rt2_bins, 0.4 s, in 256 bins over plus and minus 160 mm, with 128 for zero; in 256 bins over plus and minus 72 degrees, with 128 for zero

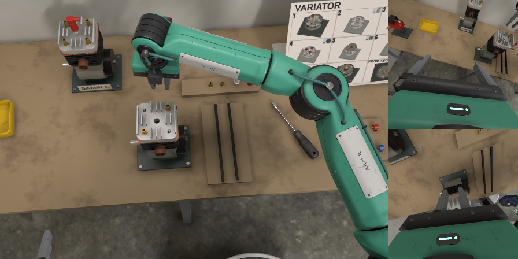R 744 -91 257, 0 1 -100, -61 -79 -1, 26. L 546 352 363, 72 -29 -64, -38 -93 -1, 110. Base. Camera 305 87 1113, 31 -20 -93, -55 -83 -1

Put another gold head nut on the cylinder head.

0 137 70 88 128 128 196 194 128 128 128 128 128 128 0 128 128 128
